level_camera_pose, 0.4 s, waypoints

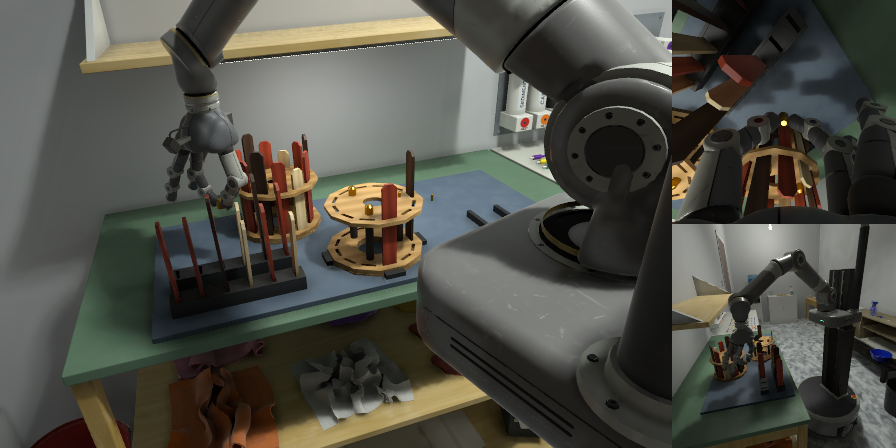R -252 372 862, -2 100 3, -87 -3 50, 10, tips 0 -18 175, 30 101 174, 0 15 178, -30 99 174. Base. Camera 521, -3 46 89, 100 6 0
R437593465498600503413497550010t500500500i500500500m500500500r500500500 B500500500

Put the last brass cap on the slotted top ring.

R448571463500599511423493563000t500510496i500497501m500484493r500495502
